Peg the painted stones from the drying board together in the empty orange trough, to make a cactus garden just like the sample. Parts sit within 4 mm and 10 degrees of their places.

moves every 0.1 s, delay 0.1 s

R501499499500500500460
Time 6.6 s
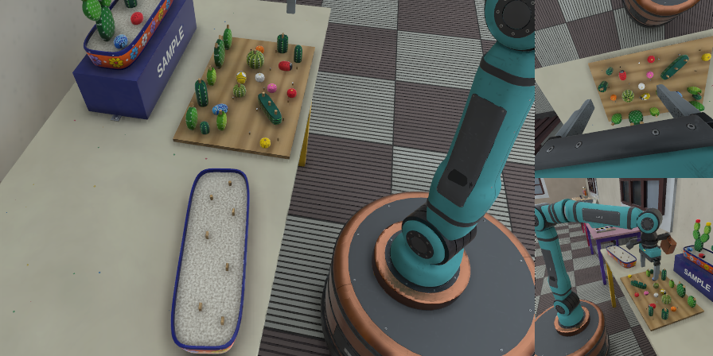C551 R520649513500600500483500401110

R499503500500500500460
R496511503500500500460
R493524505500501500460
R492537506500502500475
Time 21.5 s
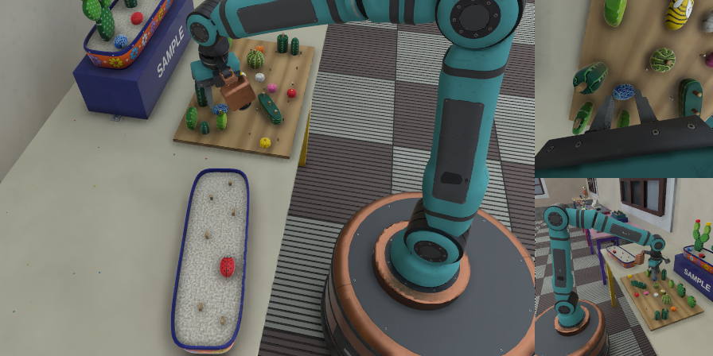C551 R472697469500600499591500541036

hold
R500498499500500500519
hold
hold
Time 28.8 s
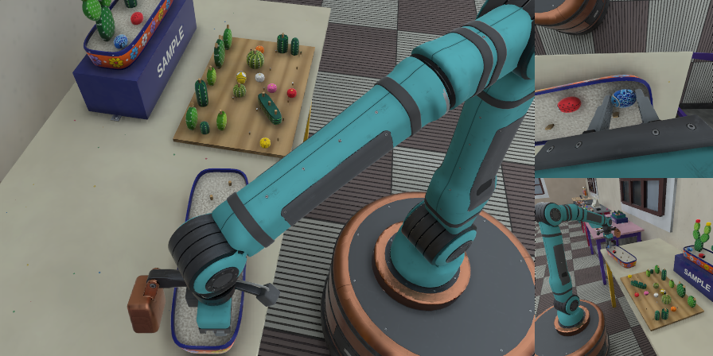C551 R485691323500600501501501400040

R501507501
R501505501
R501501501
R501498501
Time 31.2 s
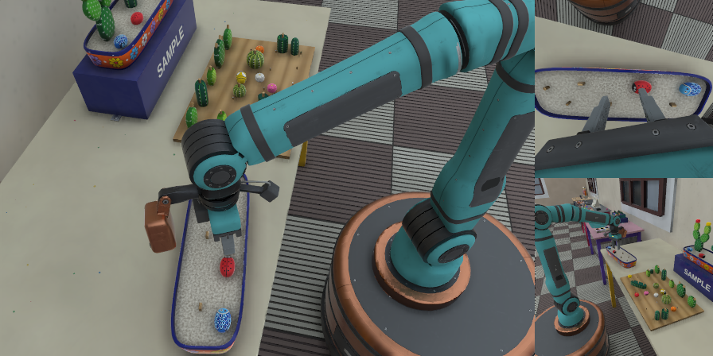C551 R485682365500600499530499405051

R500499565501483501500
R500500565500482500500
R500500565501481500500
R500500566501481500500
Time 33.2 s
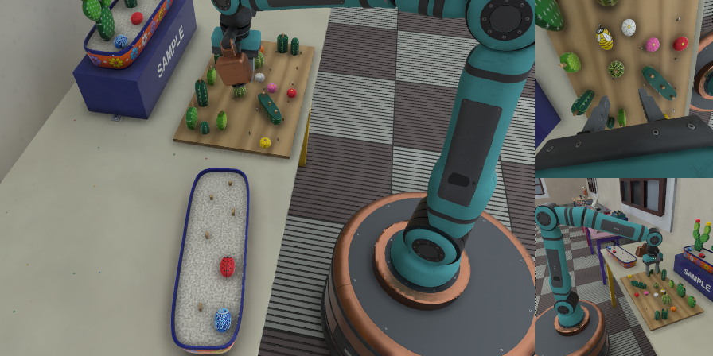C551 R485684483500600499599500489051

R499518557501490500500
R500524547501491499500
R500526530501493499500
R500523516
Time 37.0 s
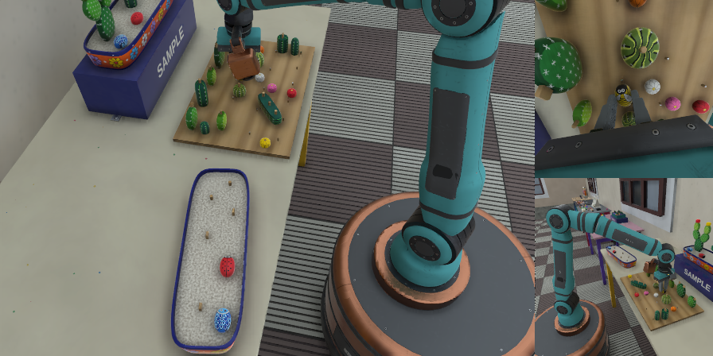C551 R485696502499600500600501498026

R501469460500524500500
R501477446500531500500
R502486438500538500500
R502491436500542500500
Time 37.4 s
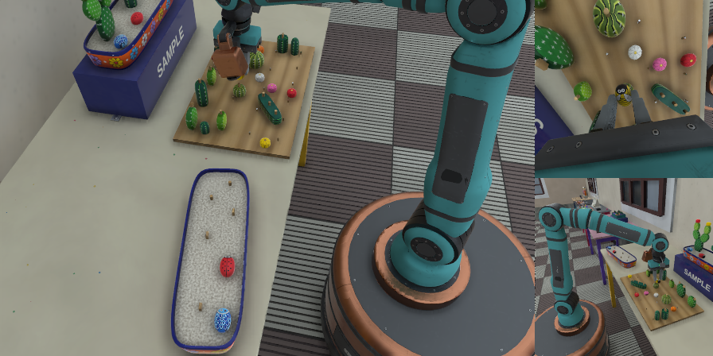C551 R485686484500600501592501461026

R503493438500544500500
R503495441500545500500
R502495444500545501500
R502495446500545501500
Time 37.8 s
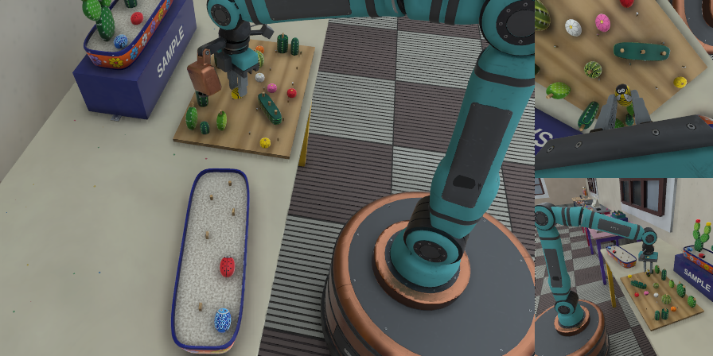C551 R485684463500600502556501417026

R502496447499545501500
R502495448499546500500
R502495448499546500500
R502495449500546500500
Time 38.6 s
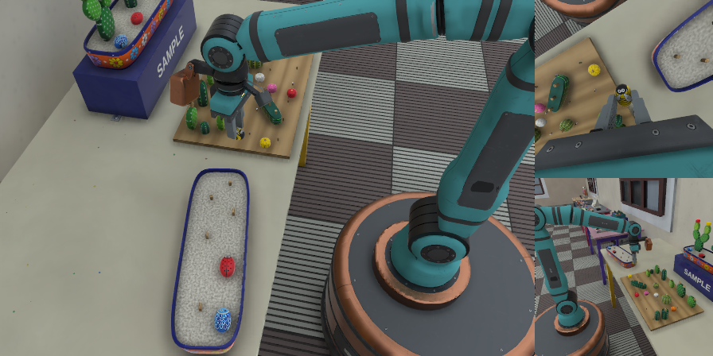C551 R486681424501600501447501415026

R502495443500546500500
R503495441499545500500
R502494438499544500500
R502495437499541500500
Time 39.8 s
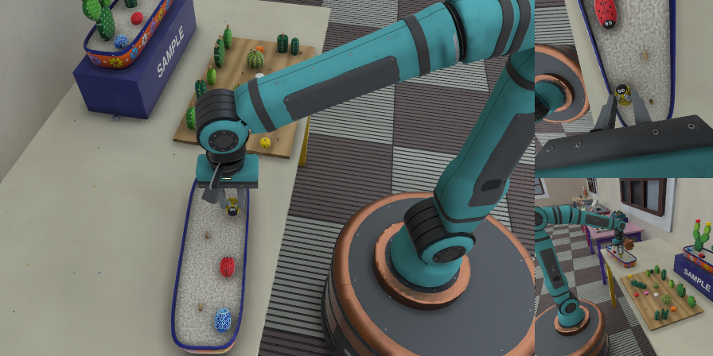C551 R487686381501600500400501501026

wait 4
R501499501
hold
R501499501
R501499501
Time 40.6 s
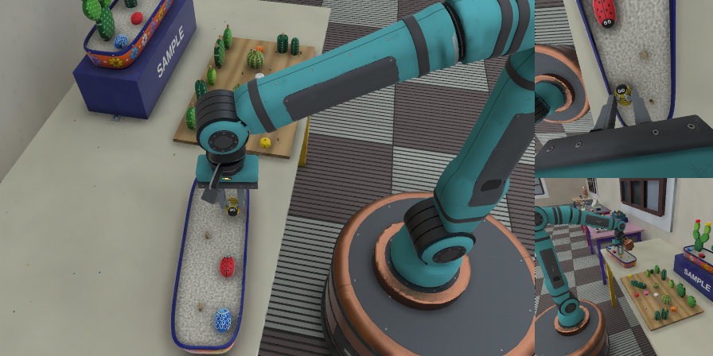C551 R487686381501600500400501502026

hold
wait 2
R501501500499501501500
R501503501
R501506501499501501500
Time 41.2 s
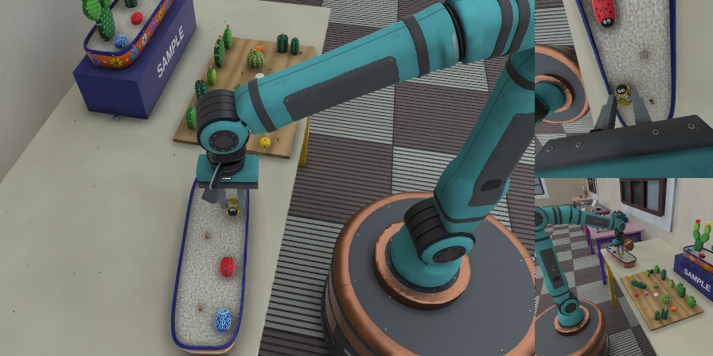C551 R487687381501600500400501502026

R501508501500501501500
R501509500
R501508500
R501507500
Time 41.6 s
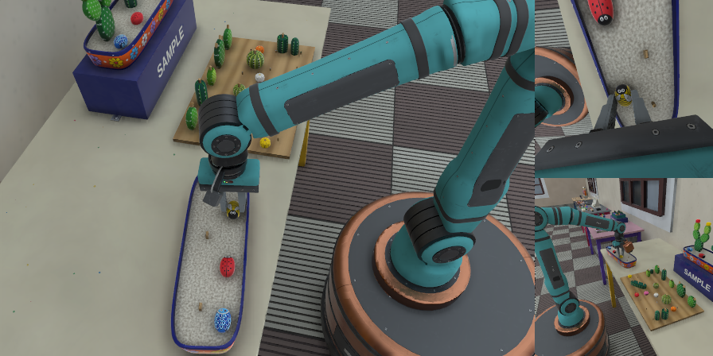C551 R487690381500600499400500503026

R501505500
R501502500
R501500500
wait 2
R501500500500500500523
hold
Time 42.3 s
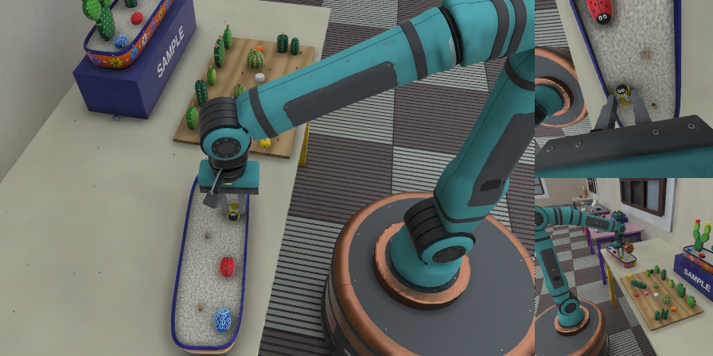C551 R487691381500600499400500503030

hold
hold
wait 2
R501489501
R501480505
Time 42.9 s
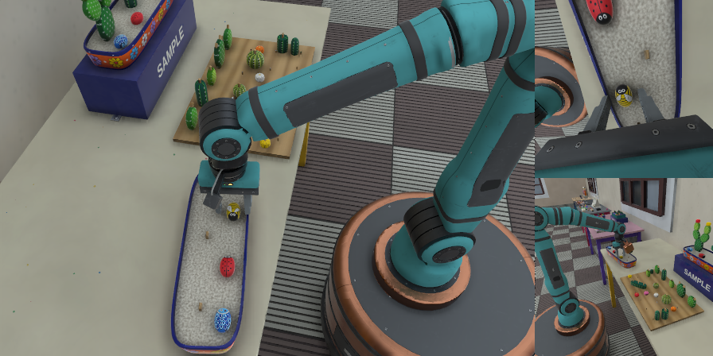C551 R487691381500600499400500503049

R500474518500501500500
R500477534500502500500
R499484550500504500500
R499492560500505500500
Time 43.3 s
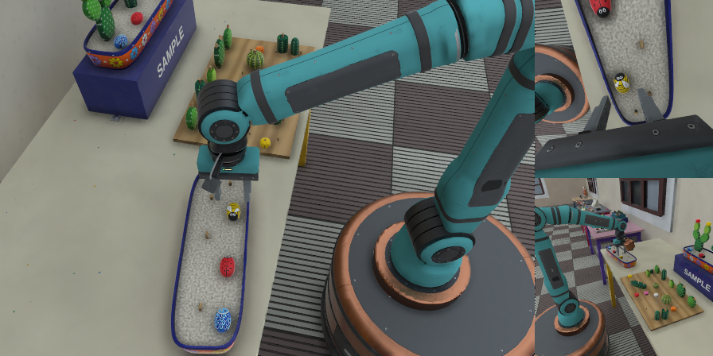C551 R486683389500600499400500505049

R499498565500505500500
R499500567500506500500
R499501567501506501500
R499501567501507501500
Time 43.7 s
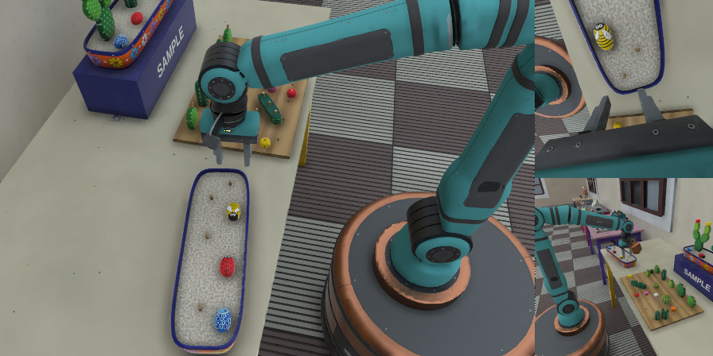C551 R486682412500600498401500512049

R499501567502507500500
R499500567501507500500
R499501567501507500500
R499501567501507500500
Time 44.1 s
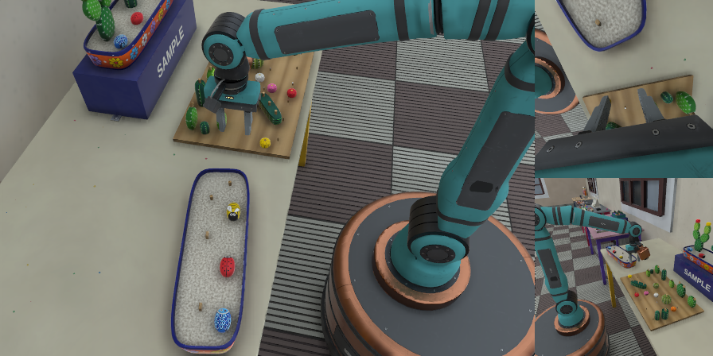C551 R485683437500600498402500520049

R499501567501507500500
R499501567501507500500
R499501567501507500500
R499502566502506500500
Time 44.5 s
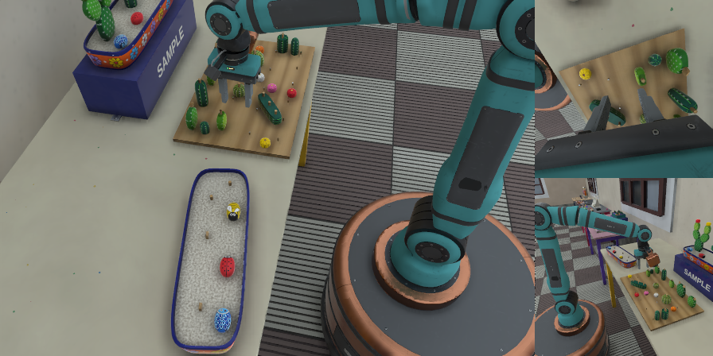C551 R485683461499600498404500529049

R498507562502505500500
R499512555501504500500
R499517539
R500518523501502500500
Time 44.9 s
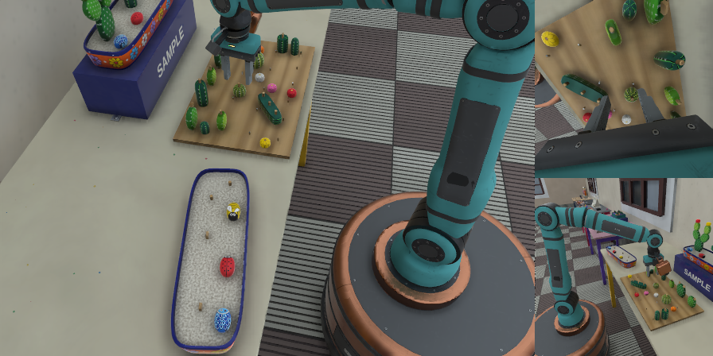C551 R484686483499600499406500535049

R500514509
R501509502
hold
hold
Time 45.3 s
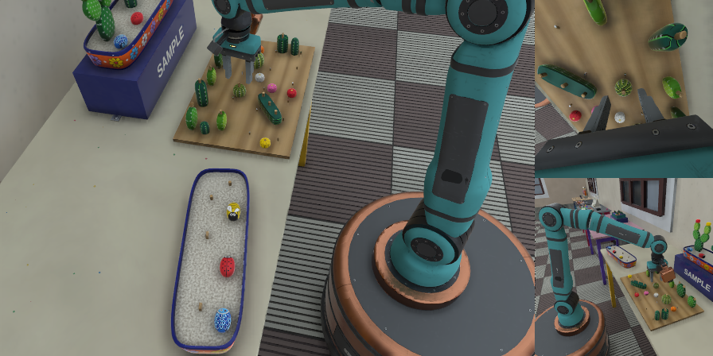C551 R484691487499600500407499536049

hold
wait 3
R500499497
hold
hold
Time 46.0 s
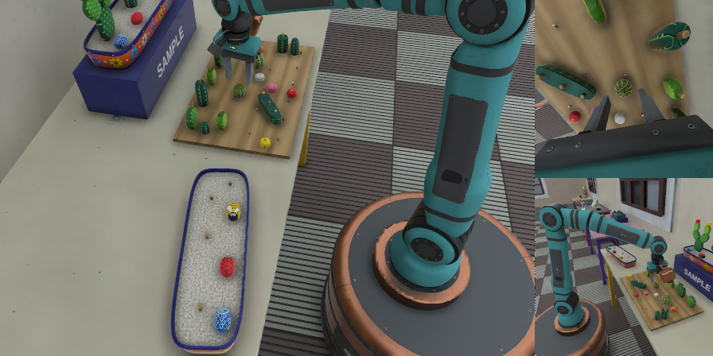C551 R484692487499600500407499536049

hold
R501512499
R501524499500500499500
R501528499
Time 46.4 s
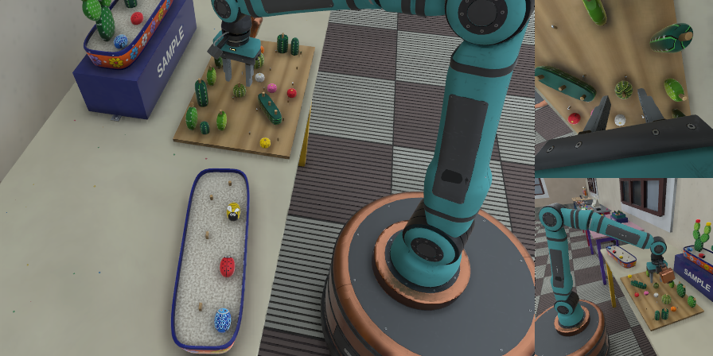C551 R484696486500600500407500536049

R500521499
R501510499
R501503499
hold
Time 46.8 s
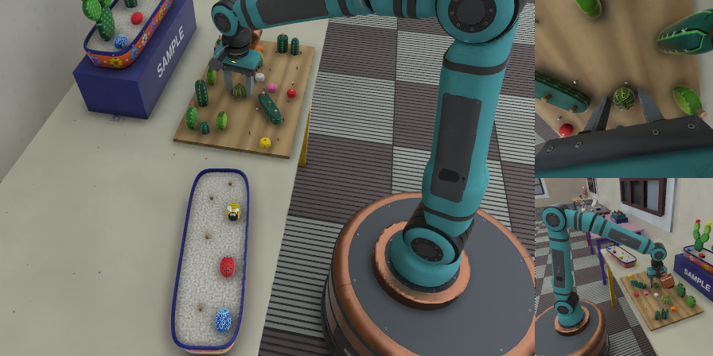C551 R484702486500600500407500536049

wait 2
R500499499500500500460
R500499499500500500460
R501499499500500500460
R501498499500500500490
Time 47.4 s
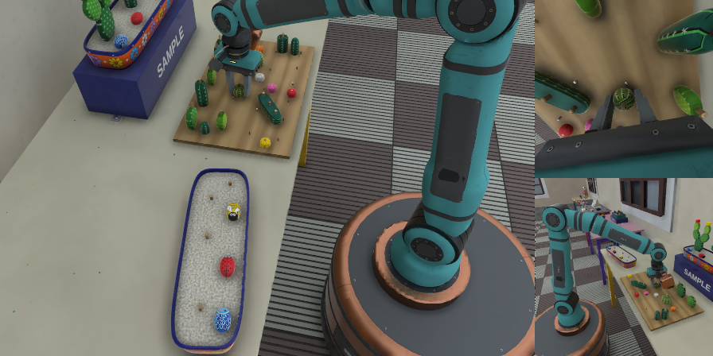C551 R484702486500600500407500536035

R501498499500500500490
R500498499500500500490
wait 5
R501489499
R501479498
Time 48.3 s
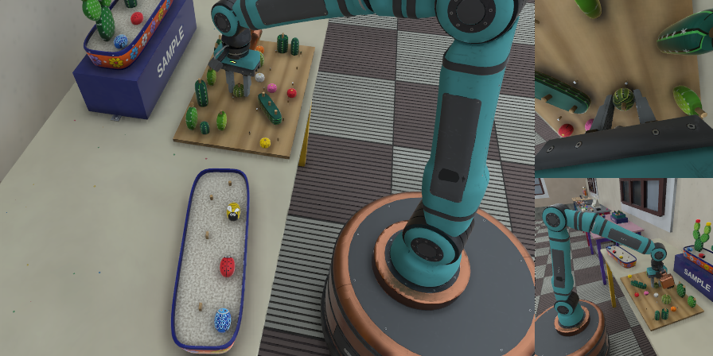C551 R484701486501600500407501536035

R501468489500501500500
R501465477500502500500
R501469461500504500500
R501476448500505500500
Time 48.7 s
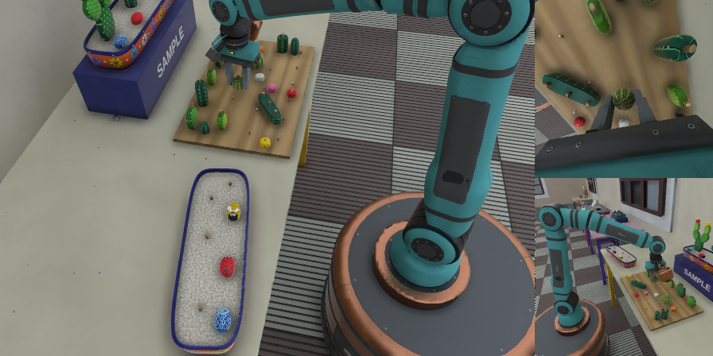C551 R484690479500600500408500538035

R500483439500506500500
R500488435500507500500
R500491435499508500500
R501493435499508501500
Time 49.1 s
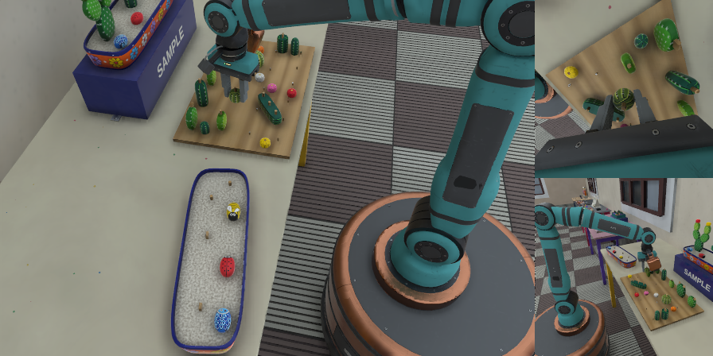C551 R484685457500600500411500546035

R501493435499508500500
R501493435499509500500
R501493435499509500500
R501493435499508500500
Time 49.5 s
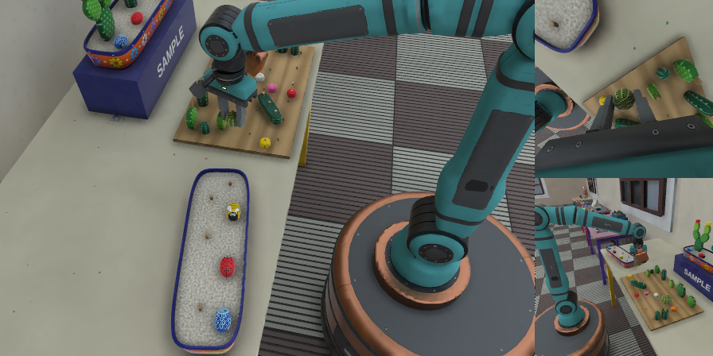C551 R484683433500600500417500556035

R501493435499507500500
R500495436499507500500
R500500440499506500500
R500506446499504500500
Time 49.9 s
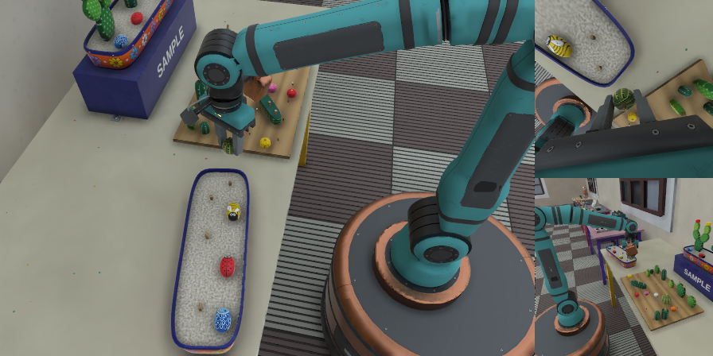C551 R484681410500600500422500563035

R501512462499503500500
R501515478
R501513492
R500509497
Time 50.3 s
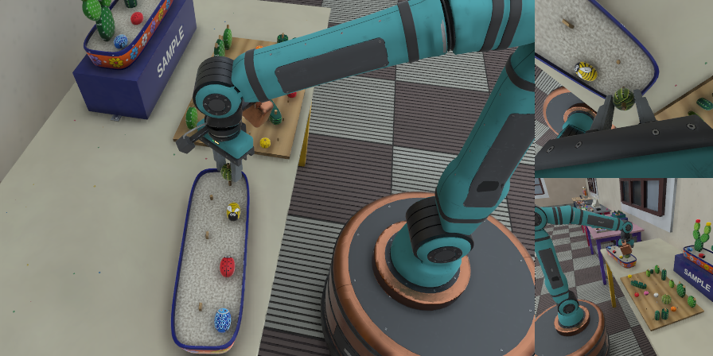C551 R484686400500600500424501565035

hold
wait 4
R501499501
hold
R501499501
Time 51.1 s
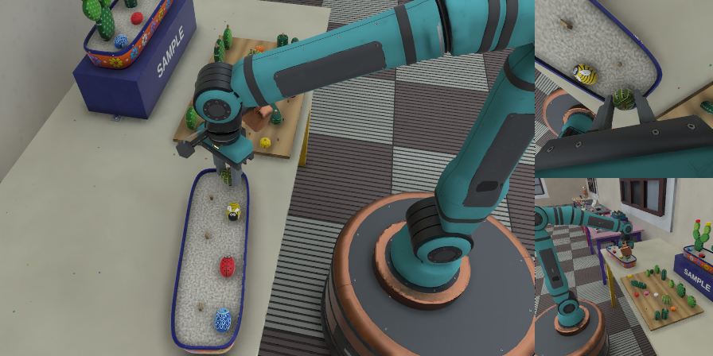C551 R484687400500600499424501565035

hold
hold
R501501501500501501500
R501504501
R501507501
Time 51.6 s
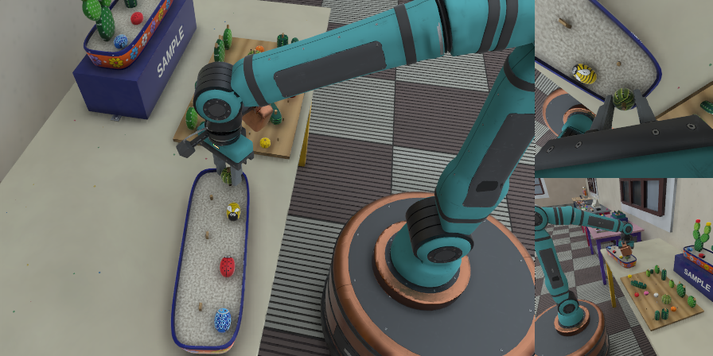C551 R484688400500600499424500565035

R501508500500500501500
R501508500
R501508500
R501508500
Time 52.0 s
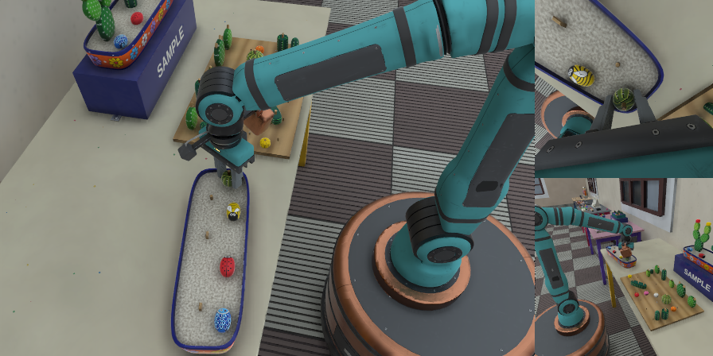C551 R484691400499600499425500566035

R501505500
R501501500
R501500500
hold
R501499500
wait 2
R501499500500500500512
hold
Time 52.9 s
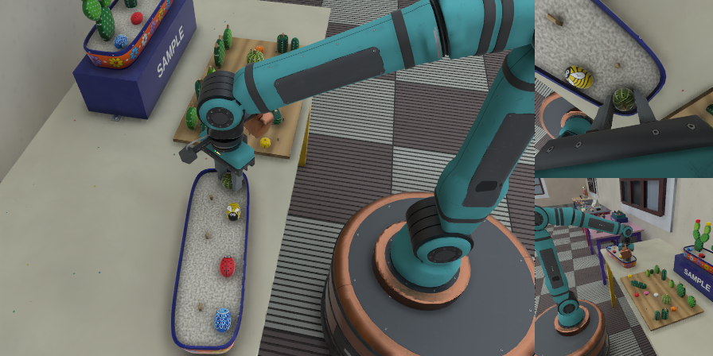C551 R484692400499600499425500566035

hold
hold
R501499500
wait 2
R501489500
R501479501
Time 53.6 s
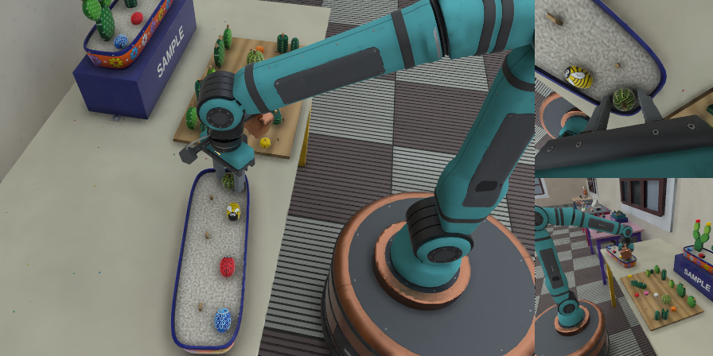C551 R484692400499600499425500566047

R501469506
R502468514500501500500
R503474531500503500500
R505482547500505500500
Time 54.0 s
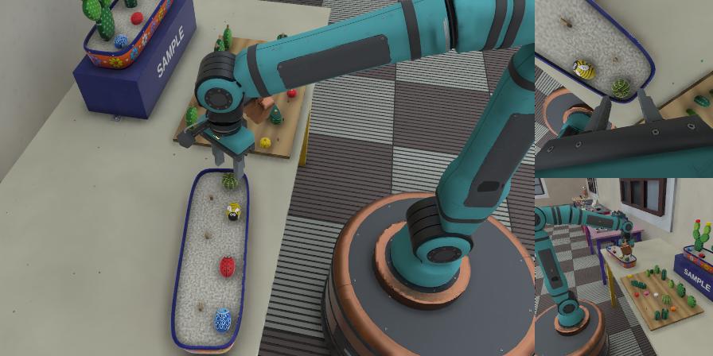C551 R484681405499600499425500567047

R506491558500506500500
R506496563500507500500
R507499564501508500500
R507500565501508500500
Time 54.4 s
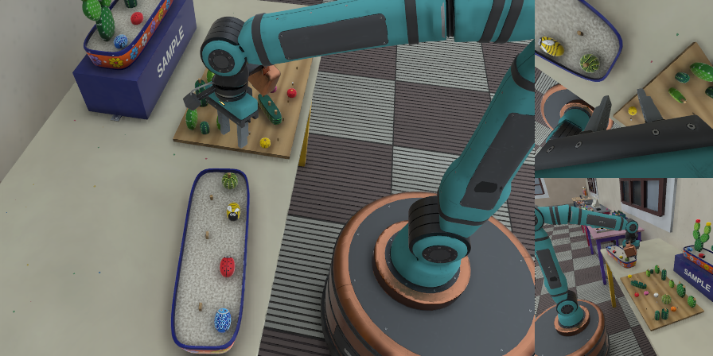C551 R486679427499600499431500573047

R507500565501509500500
R506501565501509499500
R506501565501510499500
R506501565501510500500
